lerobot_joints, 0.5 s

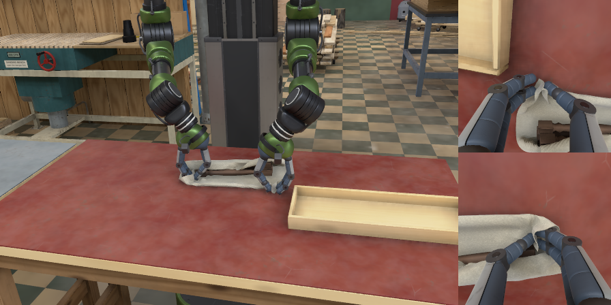R joints -26 -16 94 38 -71 94, 300 -51 18, 1 -5 -100, 19 -98 5, 0, tips 0 -7 145, 12 7 147, -12 7 147. L joints 9 -20 96 40 -79 81, 319 191 17, 1 3 -100, 15 -99 -2, 10, tips 0 23 145, 12 -6 147, -12 -4 147. Torso joints 805. Base. Camera 1288 367 559, -87 -27 -41, -28 96 -5
{"right_j1.pos": -25.8, "right_j2.pos": -16.4, "right_j3.pos": 93.6, "right_j4.pos": 38.2, "right_j5.pos": -70.9, "right_j6.pos": 93.7, "right_grip.pos": 0, "right_thumb_x.pos": 0.0, "right_thumb_y.pos": -6.7, "right_thumb_z.pos": 145.1, "right_index_x.pos": 11.5, "right_index_y.pos": 7.0, "right_index_z.pos": 147.0, "right_middle_x.pos": -11.5, "right_middle_y.pos": 7.1, "right_middle_z.pos": 146.8, "left_j1.pos": 8.8, "left_j2.pos": -20.1, "left_j3.pos": 96.1, "left_j4.pos": 39.6, "left_j5.pos": -78.5, "left_j6.pos": 80.7, "left_grip.pos": 8, "left_thumb_x.pos": 0.0, "left_thumb_y.pos": 22.5, "left_thumb_z.pos": 145.5, "left_index_x.pos": 11.5, "left_index_y.pos": -6.3, "left_index_z.pos": 147.0, "left_middle_x.pos": -11.5, "left_middle_y.pos": -3.7, "left_middle_z.pos": 147.2, "t1.pos": 804.7, "forward.pos": 0.0, "left.pos": 0.0, "turn_left.pos": 0.0}

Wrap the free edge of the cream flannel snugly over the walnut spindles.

{"right_j1.pos": -24.8, "right_j2.pos": -17.0, "right_j3.pos": 99.4, "right_j4.pos": 37.1, "right_j5.pos": -75.6, "right_j6.pos": 96.3, "right_grip.pos": 0, "right_thumb_x.pos": 0.0, "right_thumb_y.pos": 7.2, "right_thumb_z.pos": 140.1, "right_index_x.pos": 11.5, "right_index_y.pos": -5.7, "right_index_z.pos": 142.9, "right_middle_x.pos": -11.5, "right_middle_y.pos": -5.2, "right_middle_z.pos": 142.7, "left_j1.pos": 7.7, "left_j2.pos": -23.8, "left_j3.pos": 103.3, "left_j4.pos": 38.5, "left_j5.pos": -81.0, "left_j6.pos": 84.2, "left_grip.pos": 0, "left_thumb_x.pos": 0.0, "left_thumb_y.pos": 7.4, "left_thumb_z.pos": 140.2, "left_index_x.pos": 11.5, "left_index_y.pos": 6.7, "left_index_z.pos": 141.6, "left_middle_x.pos": -11.5, "left_middle_y.pos": 9.4, "left_middle_z.pos": 140.9, "t1.pos": 804.4, "forward.pos": -0.1, "left.pos": 0.0, "turn_left.pos": 0.0}
